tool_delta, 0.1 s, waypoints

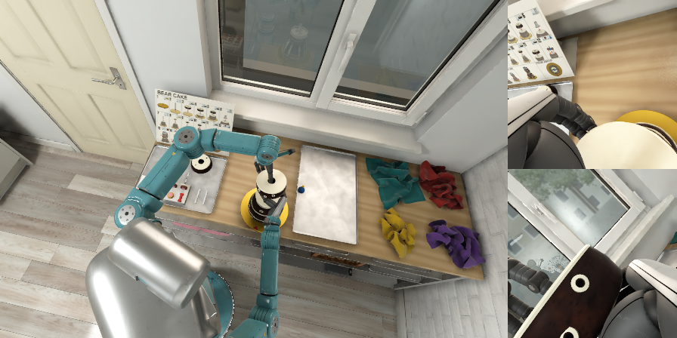R 131 985 474, -48 1 88, 88 1 48, 37, tips 14 11 124, 15 83 125, 7 44 72. L 116 947 502, 23 89 -40, 43 -46 -78, 56, tips 15 -11 124, 23 -82 126, 6 -82 125. Base. Camera 1263, 6 87 49, 100 -7 0

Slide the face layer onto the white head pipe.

R487500501500504500499t501501500i500500500m500500500 L499496511505500500501t500499500i500501500m500500500 B500500500
